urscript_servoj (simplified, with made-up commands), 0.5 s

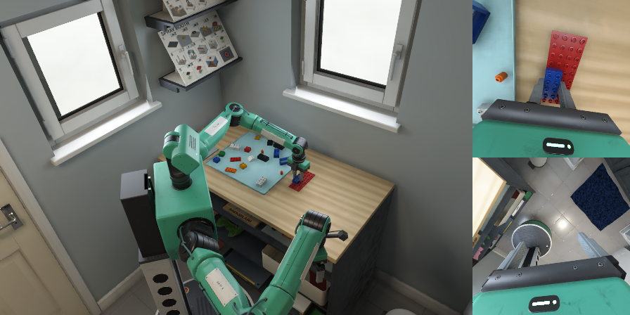R joints 133 71 -115 121 -71 97 -132, 446 -367 272, 0 0 -100, 0 -100 0, 110. L joints 97 48 -114 89 95 -71 77, 635 327 30, -1 0 -100, 60 -80 0, 30. Torso joints 614. Base. Camera 123 -1094 1374, 11 78 -62, 98 -20 -8
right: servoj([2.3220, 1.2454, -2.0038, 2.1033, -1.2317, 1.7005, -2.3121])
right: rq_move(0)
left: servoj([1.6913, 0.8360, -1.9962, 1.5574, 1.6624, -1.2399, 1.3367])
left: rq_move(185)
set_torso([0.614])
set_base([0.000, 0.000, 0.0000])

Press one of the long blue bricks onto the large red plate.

right: servoj([2.3212, 1.2387, -2.0032, 2.0949, -1.2285, 1.7016, -2.3144])
left: servoj([1.6984, 0.8262, -2.0254, 1.5497, 1.6725, -1.2179, 1.3333])
left: rq_move(214)
set_torso([0.611])
set_base([0.000, 0.000, 0.0003])
